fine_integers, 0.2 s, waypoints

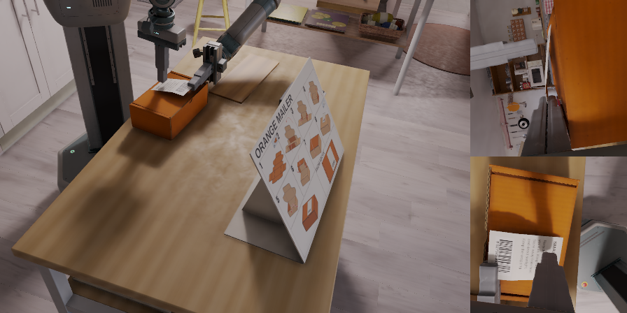R 497 179 115, -4 -4 -100, -68 -73 6, 0. L 534 262 99, 77 -64 -3, -3 2 -100, 0. Base. Camera 1572 33 768, -70 26 -67, 30 95 6
49699,17902,11462,28768,-11284,-386,0,53365,26193,9859,-8166,17269,-16746,16,0,0,0

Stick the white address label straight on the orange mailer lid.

49440,18145,9260,28789,-11292,-295,49,53389,26161,9761,-8173,17282,-16734,0,16,-20,0
